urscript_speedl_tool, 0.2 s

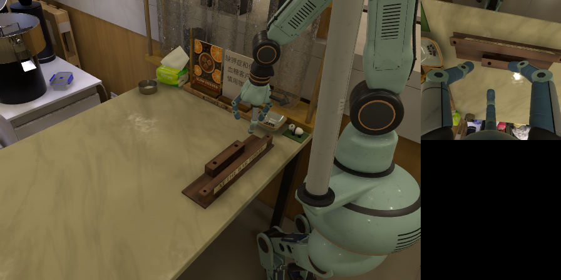R 147 573 817, -4 100 8, -88 0 -48, 70, tips 0 -43 147, 37 21 146, -37 21 147. Base. Camera 749, 2 63 78, 100 -3 0

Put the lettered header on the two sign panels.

speedl(in_tool([0.096, 0.080, 0.059, -0.02, 0.04, 0.28]), a=5)
rq_move(130)
set_thumb([0.000, 0.000, 0.000])
set_index([0.000, 0.000, 0.000])
set_middle([0.000, 0.000, 0.000])
set_base([0.000, 0.000, 0.00])
